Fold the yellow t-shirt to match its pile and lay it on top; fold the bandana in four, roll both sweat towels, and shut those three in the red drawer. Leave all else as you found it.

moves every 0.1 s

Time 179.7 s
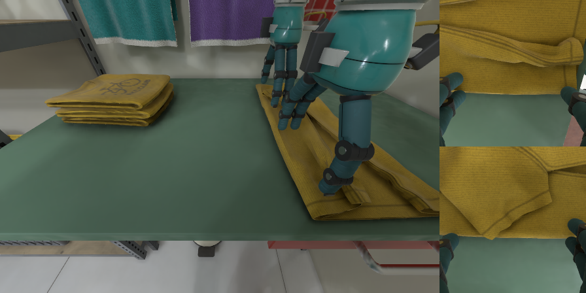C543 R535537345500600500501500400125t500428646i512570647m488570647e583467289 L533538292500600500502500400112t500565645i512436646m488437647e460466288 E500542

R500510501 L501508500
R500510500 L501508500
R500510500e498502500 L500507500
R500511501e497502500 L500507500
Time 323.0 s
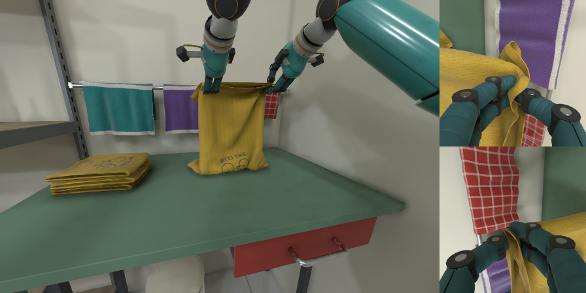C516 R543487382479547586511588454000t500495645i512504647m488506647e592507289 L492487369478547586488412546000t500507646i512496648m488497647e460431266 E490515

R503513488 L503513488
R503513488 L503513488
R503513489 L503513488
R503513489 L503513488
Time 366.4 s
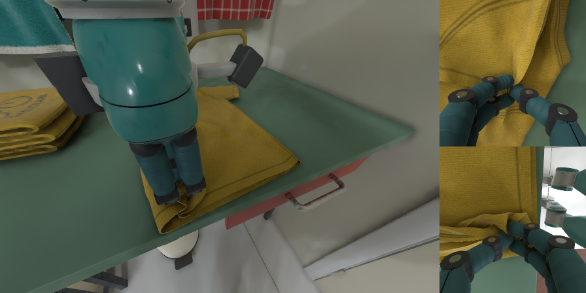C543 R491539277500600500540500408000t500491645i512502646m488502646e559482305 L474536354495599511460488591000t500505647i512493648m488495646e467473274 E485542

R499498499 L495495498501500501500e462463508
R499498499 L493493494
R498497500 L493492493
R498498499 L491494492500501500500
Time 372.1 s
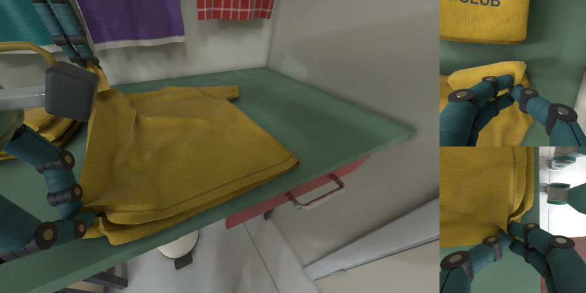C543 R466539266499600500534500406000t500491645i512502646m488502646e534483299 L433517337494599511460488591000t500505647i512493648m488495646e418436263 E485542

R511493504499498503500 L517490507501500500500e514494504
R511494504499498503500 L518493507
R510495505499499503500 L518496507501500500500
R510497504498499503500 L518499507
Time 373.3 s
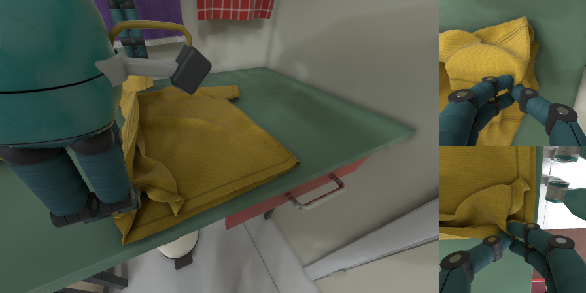C543 R477535271485599494540500408000t500491644i512502646m488502646e554484304 L456519347493599514460485590000t500505647i512493648m488495646e436442271 E485542

R508501503498500503500 L515512505501500500500
R507501504499500502500 L514513505
R506502503499500502500 L513515504
R506503502499500502500 L512515504501500500500
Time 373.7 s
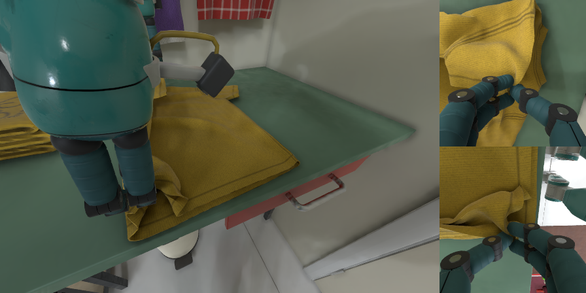C543 R480536272481598492540500408000t500491644i512502646m488502646e560486305 L462525349493599514460484590000t500505647i512493648m488495646e441447273 E485542

R506504502499500502500 L512515505
R506504503499500503500 L512515504
R506504503 L513516503
R506504503499500502500 L513514504501500501500
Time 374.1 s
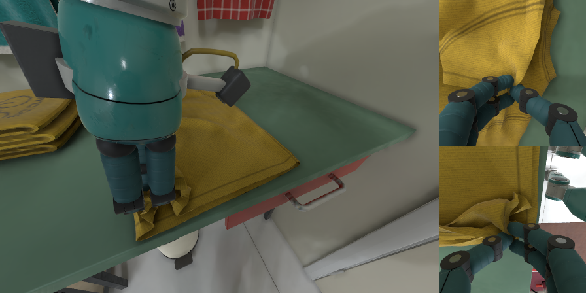C543 R483538274478597491540500408000t500491644i512502646m488502646e565488304 L467532351493599515460483590000t500505647i512493648m488495646e447453275 E485542

R506506502 L513514504
R506506502 L513513504
R504504502500500501500 L508508502
L503503501
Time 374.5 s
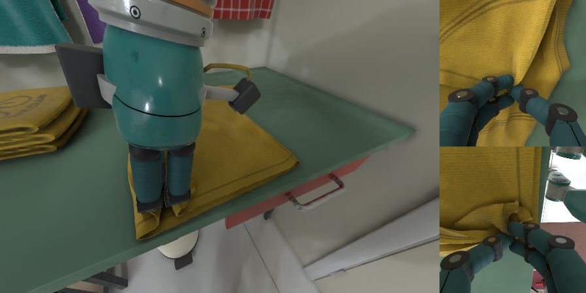C543 R485540275476597490540500408000t500491644i512502646m488502646e569489304 L472537352492598516460483590000t500505647i512493648m488495646e453459276 E485542

hold
hold
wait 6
Rt500515492i500490494m500489494 Lt500481488i500516491m500512493
Rt500501497i500505498m500504498 Lt500497495i500502496m500499498
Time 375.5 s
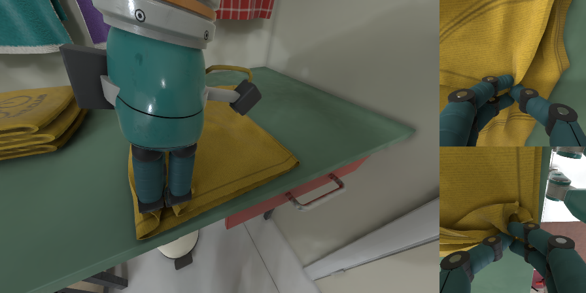C543 R485540275476597490540500408000t500491644i512502646m488503646e570489304 L472537353492598516460482590000t500505646i512493648m488495646e453460276 E485542

Rt500487500i500517500m500517500 Lt500513499i500489499m500487500
Rt500483501i500519501m500518500 Lt500517500i500486500m500484501
Rt500484503i500518502m500518502 Lt500517501i500485501m500484501
Rt500493501i500509501m500509501 Lt500508500i500493500m500492500
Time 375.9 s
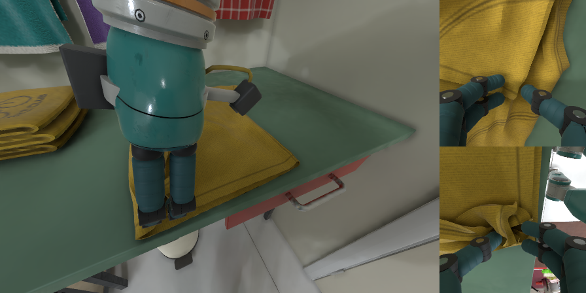C543 R485540275476597490540500408026t500477645i512520646m488520646e570489304 L472537353492598516460482590022t500520645i512481647m488481646e453460276 E485542

Lt500502500m500498500
hold
hold
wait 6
R502491501501500497500 L501490500
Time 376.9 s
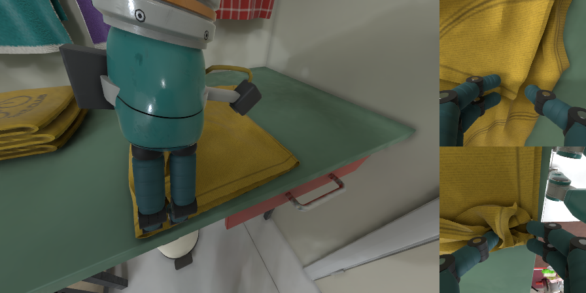C543 R486540275477597490540500408032t500475645i512524646m488524647e570489304 L473537353492598516460482590027t500523645i512478646m488479646e453460276 E485542

R504482502502500495500 L501481500
R501478502503500493500 L499477498499500499500
R496480503504500491500 L498481494
R490481505504500490500 L496481491499500499500
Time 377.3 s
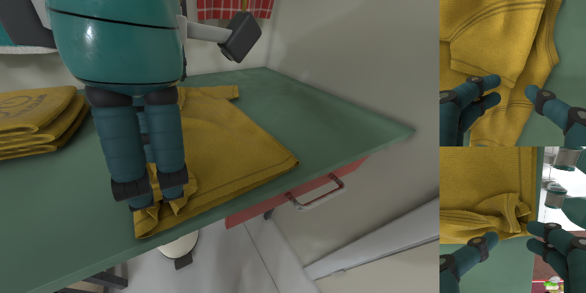C543 R485530276488599495540500408032t500475645i512524646m488524647e563481306 L472527351493599515460484590027t500523645i512478646m488479646e451453275 E485542

R487482506504500490500 L494483487498500499500
R486483506504500491500 L493484484
R487485505503500493500 L494485485499500500500
R492490503502500496500 L496491491499500500500
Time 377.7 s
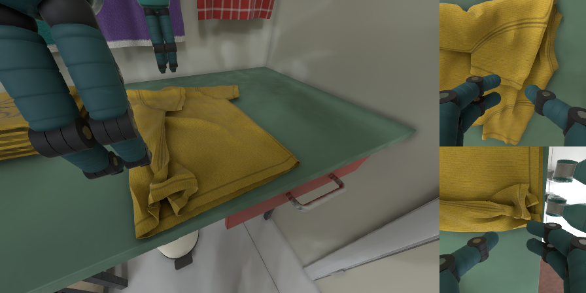C543 R480523278500600500540500408032t500475645i512524646m488524647e550473306 L470521345494599513460485590027t500523645i512478646m488479646e443443273 E485542

hold
R500500501
L501499500
hold
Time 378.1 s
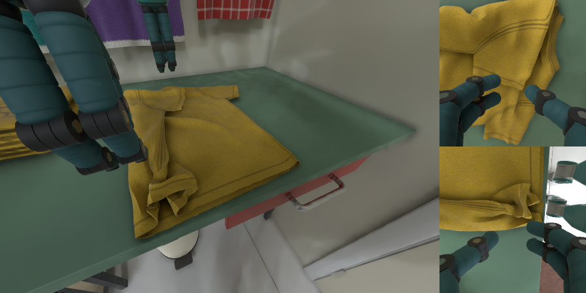C543 R479523278500600500540500408032t500475645i512524647m488524647e548472305 L470521344494599513460486591027t500523645i512478646m488479646e443442272 E485542

R499501499t500503500i500498500m500498500
R496506496t500503499i500497499m500497499
R492511492t500502500i500498500m500498500
R490512490t500503499i500497499m500497499
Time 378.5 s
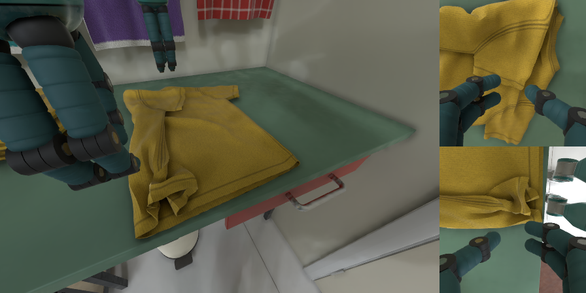C543 R477526276500600500540500408027t500477645i512521646m488521646e546473305 L470521344494599513460486591027t500523645i512478646m488479646e443442272 E485542

R490512489t500500501i500500501m500500501
R491514490t500503500i500498500m500498500
R493515491t500499501i500501501m500501501
R496517494
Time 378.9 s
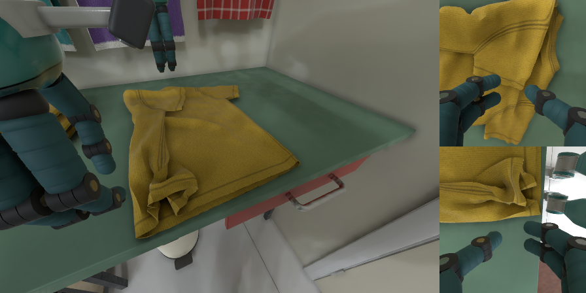C543 R474532272500600500540500408025t500479645i512521647m488521647e541477303 L470521344494599513460486591027t500523645i512478646m488479646e443442272 E485542

R499518497i500501500m500501500
R502516499
R506514501
R511508504
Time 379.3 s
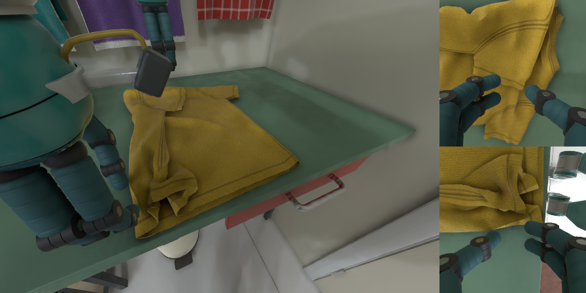C543 R475539272500600500540500408027t500478646i512521647m488521647e542481302 L470521344494599513460486591027t500523645i512478646m488479646e443442272 E485542

R515503506
R518501507
R518502507
R518502507
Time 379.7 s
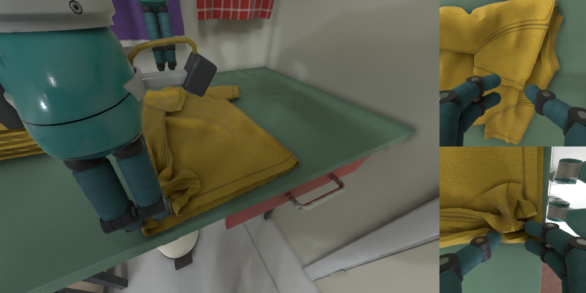C543 R483540275500600500540500408027t500478646i512521647m488521647e550481304 L470521344494599513460486591027t500523645i512478646m488479646e443442272 E485542

R518502506
R518501506
R518501507
R518501508
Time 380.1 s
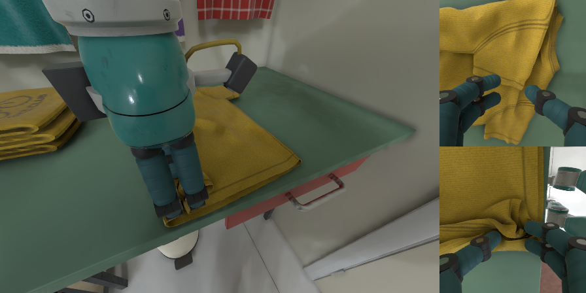C543 R491540278500600500540500409027t500478646i512521647m488521647e559481306 L470521344494599513460486591027t500523645i512478646m488479646e443442272 E485542

R517500508
R515497508500501500500
R514494509500502500500
R511490510500502500500
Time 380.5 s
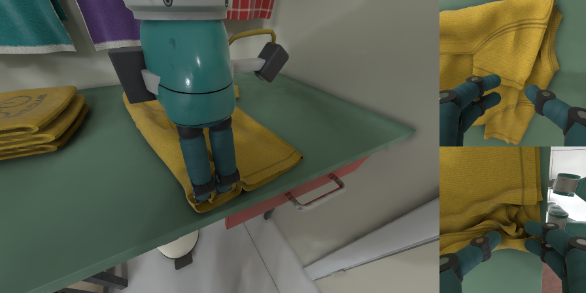C543 R497539282500600500539501408027t500478646i512521647m488521647e567480306 L470521344494599513460486591027t500523645i512478646m488479646e443442272 E485542

R508487509500502499500
R504491505
R501497502
hold
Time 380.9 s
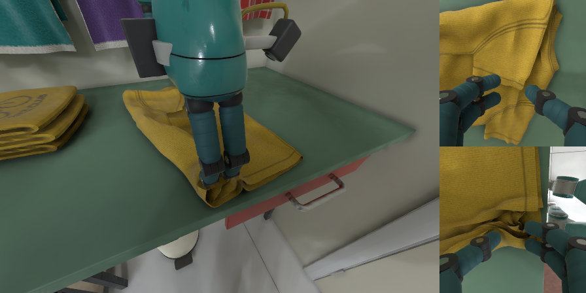C543 R499536284500600500537500407027t500478646i512521647m488521647e570477306 L470521344494599513460486591027t500523645i512478646m488479646e443442272 E485542

R500500500
hold
R500498500
R498490500
R495481500
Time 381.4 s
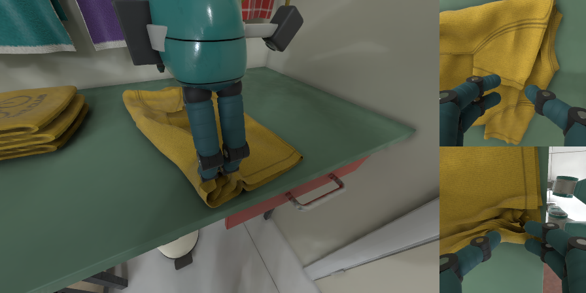C543 R498532284500600501537500407027t500478646i512521647m488521647e569476307 L470521344494599513460486591027t500523645i512478646m488479646e443442272 E485542

R489480498
R483484496
R478489496
R476493495
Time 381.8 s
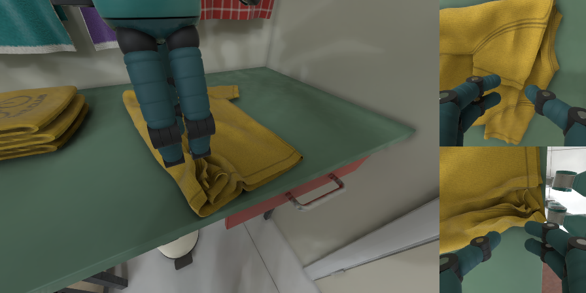C543 R490526282500600500537500407027t500478646i512521647m488521647e562472307 L470521344494599513460486591027t500523645i512478646m488479646e443442272 E485542

R475494495
R477495495
R486497497
hold
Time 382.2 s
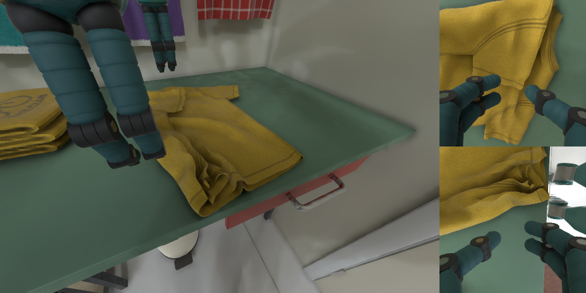C543 R483524281501600500537500407027t500478646i512521647m488521647e552471306 L470521344494599513460486591027t500523645i512478646m488479646e443442272 E485542

R500500500
hold
R501499501 L497500499500501500500t500496500i500504500m500504500
R506496509500501500500 L487498495499507500500t500495500i500505500
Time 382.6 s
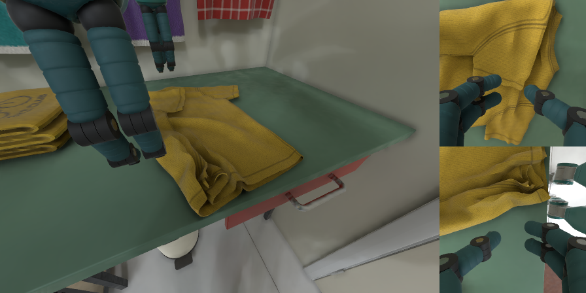C543 R483524281500600500537500407027t500478646i512521647m488521647e552471306 L469521344494599512462486591023t500521645i512480647m488481646e442442272 E485542

R511493518500502500500 L477496490498513501500t500495500m500505500
R514493524500503500500 L475495486497516501500t500498500i500501500m500501500
R514494527500503500500 L476496483497516501500t500493497i500505498m500506498e475488491
R515495530500503500500 L479496482497516501500t500498500i500502500m500501500e477488490
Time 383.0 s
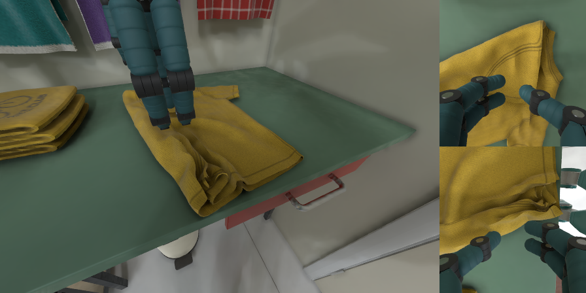C543 R489521292500600500533500406027t500478646i512521647m488521647e560469307 L458519337495599510484490598012t500514644i512485646m488485646e431437269 E485542

R515497532500503500500 L481496482496516500500t500495498i500504499m500504499e478491490
R514499534500503500500 L484496483496516500500t500502502i500500501m500499501
R512500535500504500500 L486496483497516500500
R512499538500504500500 L488495481497516499500
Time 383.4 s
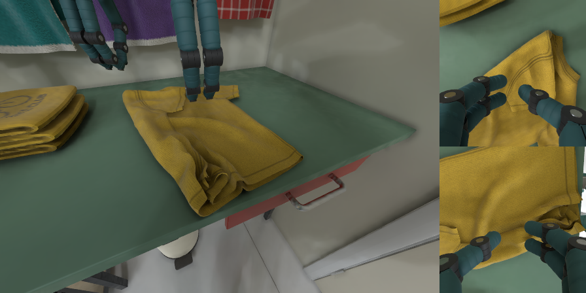C543 R495520307500600500528500404027t500478646i512521647m488521647e568468308 L452517329498600506509494599013t500516646i512485646m488485646e422433264 E485542

R513500540500504500500 L489495480496516499500t500501500
R513500541500505500500 L491496479496516500500
R512500540501505500500 L495498478497516500500
R512500536501504500500 L500498478498516499500
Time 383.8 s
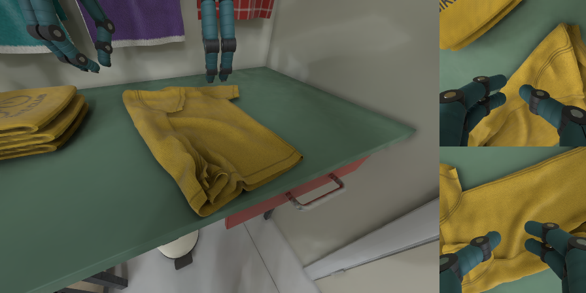C543 R500520325500600500522500402027t500478646i512521647m488521647e572468307 L449516319499600502533499594014t500516645i512485647m488485646e415431259 E485542

R511500532500504500500 L504499477498516499500
R511501528500504500500 L510501475498516500500
R511503527501503500500 L517502474499516500500
R511504526501503500500 L522502473500516500500
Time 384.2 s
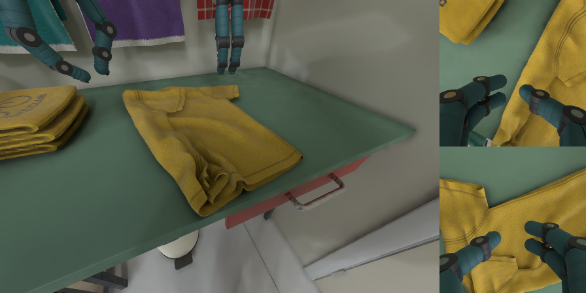C543 R505521338500600500516500401027t500478646i512521647m488521647e573468307 L455516308500600500555500584014t500516645i512485647m488485646e411429256 E485542

R510504524500503500500 L525502472500516500500e505491498
R509505522500503500500 L528503473500516500500
R508505522501503500500 L529504474499516500500
R508507522501503500500 L530505475499515500500
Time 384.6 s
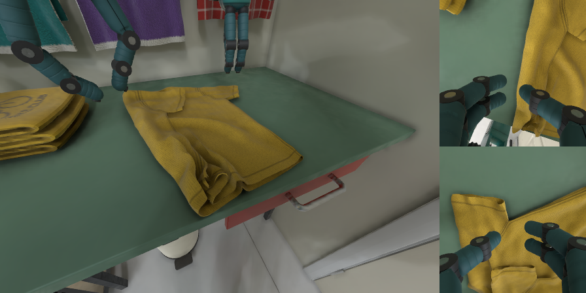C543 R509524348500600500512500401027t500478646i512521647m488521647e572468307 L467518296499600500574501568014t500516645i512485647m488485646e414426256 E485542

R507506522501503500500 L530506477500514500500
R507506522502503501500 L533509478500513500500
R507507521502503501500 L535513479500511499500
R506508520502503501500 L536516481500510499500
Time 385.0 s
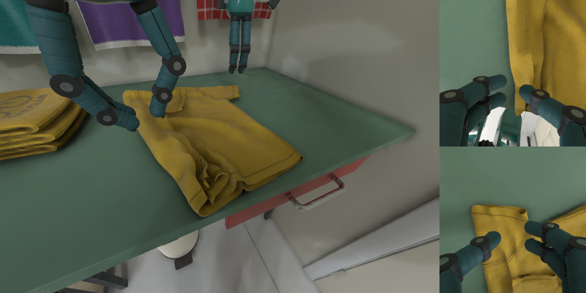C543 R512527357499600502507502400027t500478646i512521647m488521647e569470307 L482522287500600500585500553014t500516645i512485647m488485646e422426261 E485542

R505509519502503501500 L536518484499510500500e531506515
R504509517503503501500 L536520486499510500500
R503508514 L534519489500509499500
R501504508501501500500 L521512493
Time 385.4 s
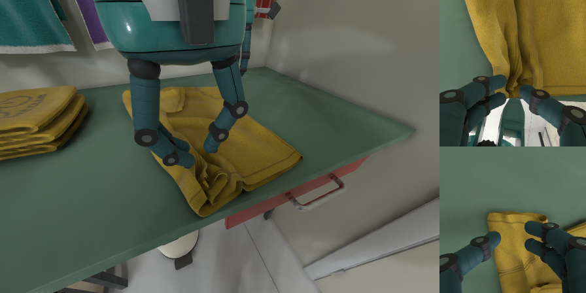C543 R514530364498600504504504400027t500478646i512521647m488521647e567471307 L496530282499600500591501540014t500516645i512485647m488485646e436430267 E485542

R500501503501501500500
hold
hold
L499504500500506500500
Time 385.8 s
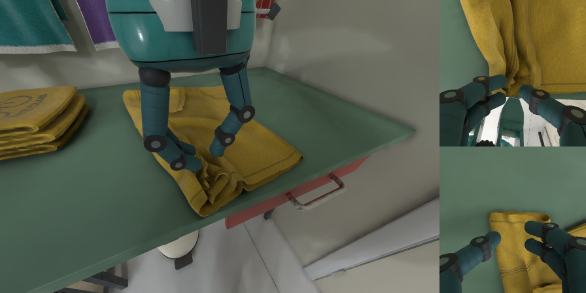C543 R514531364498600505503505400027t500478646i512521647m488521647e566471307 L497531282500600500592500540014t500516645i512485647m488485646e437431268 E485542

L498508500500512500500
L497510499500514500500
L498510499500514500500
L499510499500511500500
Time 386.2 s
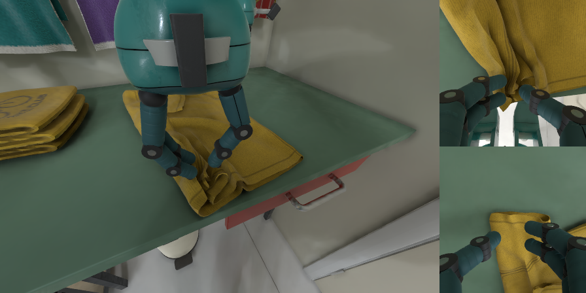C543 R514531364498600505503505400027t500478646i512521647m488521647e567471307 L496535281500600500598500520014t500516645i512485647m488485646e436434269 E485542

L500510500500507500500
L500511500500504500500
L500511500
L500507500
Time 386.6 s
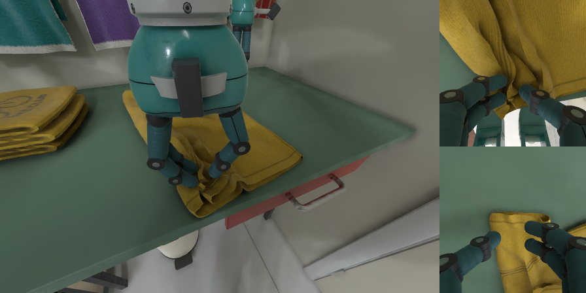C543 R514531364498600505503505400027t500478646i512521647m488521647e566471307 L496540281500600499599500515014t500516645i512485647m488485646e437437270 E485542

hold
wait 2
Lt500496500i500504500m500504500
Lt500495500i500505500
Lt500495500i500505500m500505500
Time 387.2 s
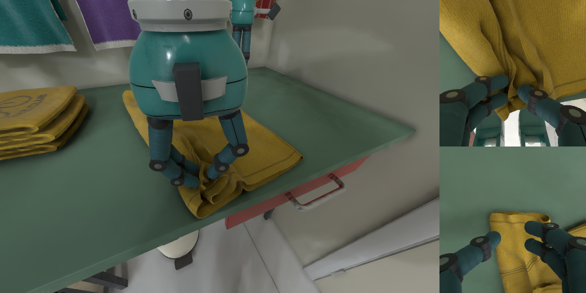C543 R514531364498600505503505400027t500478646i512521647m488521647e566471307 L496540281500600500599500515008t500513645i512488647m488487647e437438270 E485542

Lt500495500i500505500m500505500
Lt500495500i500505500m500505500
Lt500495500i500505500m500505500
Lt500495500i500506500m500505500
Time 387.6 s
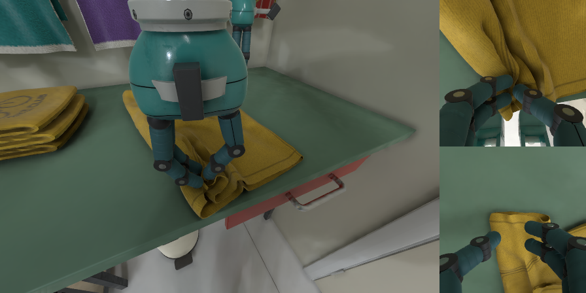C543 R514531364498600505503505400027t500478646i512521647m488521647e566471307 L496540281500600500599500515000t500509646i512492648m488492647e437438270 E485542

Lt500494499i500507499m500506499
Lt500498499i500508499m500507499
Lt500492497i500507497m500506498
L500501500t500483492i500514493m500512494
Lt500475486i500519489m500518490
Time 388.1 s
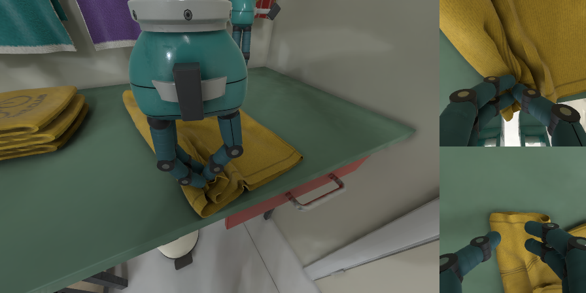C543 R514531364498600505503505400027t500478646i512521647m488521647e566471307 L496540281500600500599500515000t500506646i512496647m488496647e437438270 E485542

Lt500475485i500520489m500518490
L500500500t500477487i500518491
hold
hold
hold
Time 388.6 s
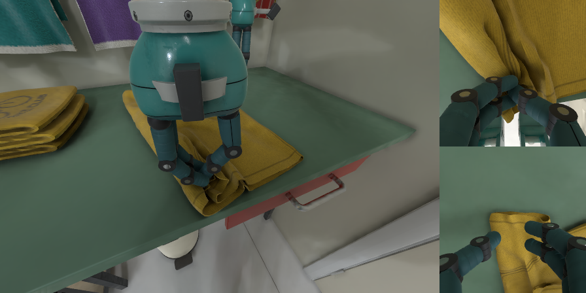C543 R514531364498600505503505400027t500478646i512521647m488521647e566471307 L496540281500600500599500515000t500500643i512501645m488501644e437438270 E485542

Lt500484490m500512494
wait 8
Lt500488492i500507496m500509495
Lt500501498i500496500m500498499
Lt500514502i500488502m500487502
Lt500518503i500481503m500483503
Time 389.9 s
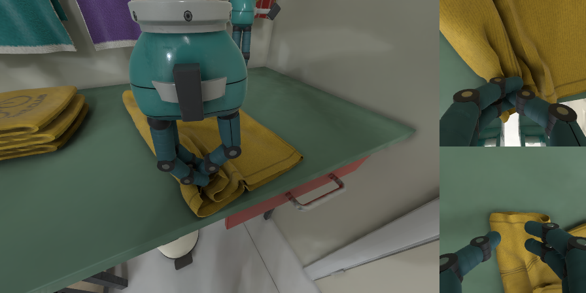C543 R514531364498600505503505400027t500478646i512521647m488521647e566471307 L496540281500600500599500515000t500500641i512503643m488499643e437438270 E485542

Lt500518504
Lt500518505i500480505m500486503
hold
Lm500497500
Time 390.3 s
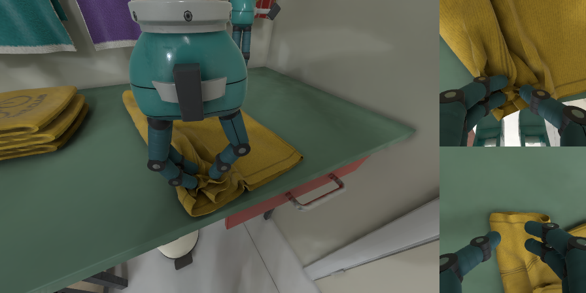C543 R514531364498600505503505400027t500478646i512521647m488521647e566471307 L496540281500600500599500515016t500517645i512485646m488484646e437438270 E485542

hold
hold
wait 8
L501504500
L501507500
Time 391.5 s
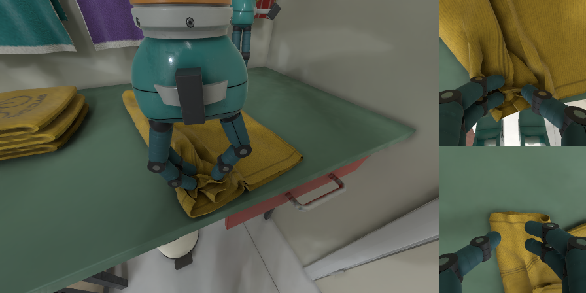C543 R514530364498600505503505400027t500478646i512521647m488521647e566471307 L496541281500600500599500515019t500519646i512482646m488482646e437438271 E485542

L501506499
L500502500
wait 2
Lt500496500i500504500m500504500
Lt500495500
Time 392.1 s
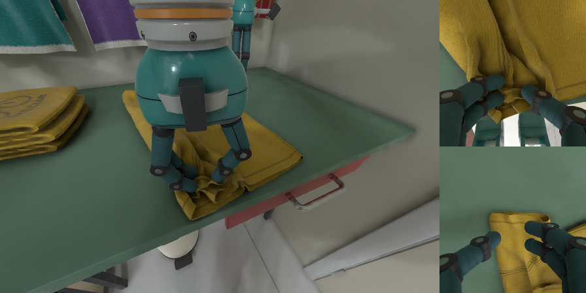C543 R514531364498600505503505400027t500478646i512521647m488521647e566471307 L496542281500600500599500515018t500518646i512483646m488483646e438439271 E485542

Lt500495500i500505500m500505500
Lt500495500i500505500m500505500
Lt500495500i500505500m500505500
Lt500495500i500505500m500505500
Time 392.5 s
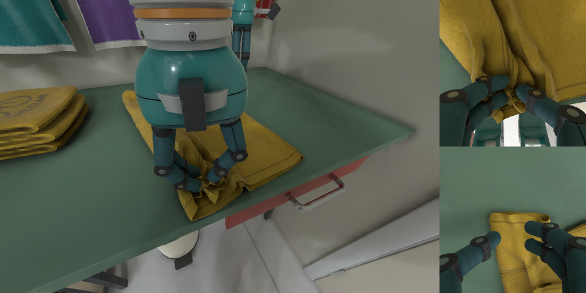C543 R514531364498600505503505400027t500478646i512521647m488521647e566471307 L496542281500600500599500515006t500512646i512488647m488489647e438439271 E485542

Lt500494500i500505500m500505500
Lt500494500i500505500m500505500
Lt500494500i500506500m500506500
Lt500493499i500506499m500506499
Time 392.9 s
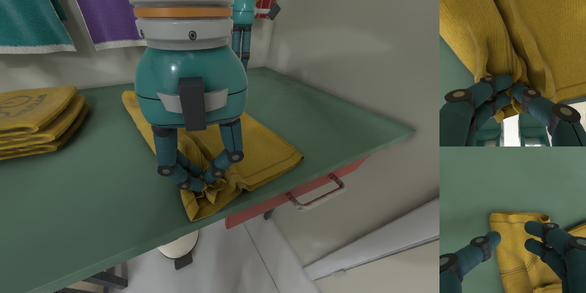C543 R514531364498600505503505400027t500478646i512521647m488521647e566471307 L496542281500600500599500515000t500508647i512492647m488492648e438439271 E485542

Lt500497499i500507499m500508499
Lt500495498i500503499m500504498
Lt500487494i500509496m500510495
Lt500478489i500515493m500516492
Lt500474485i500519490m500521490
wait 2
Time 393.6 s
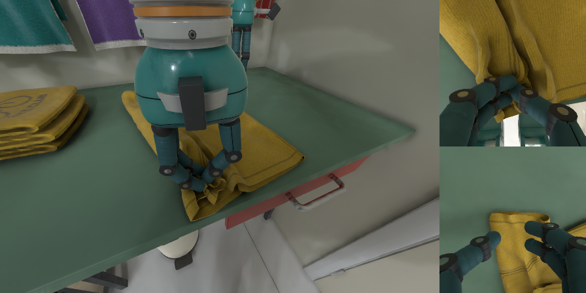C543 R514531364498600505503505400027t500478646i512521647m488521647e566471307 L496542281500600500599500515000t500505646i512496646m488493648e438439271 E485542

hold
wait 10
L500495499500498500500
L499489499500496500500
L498487499500495500500e498487495
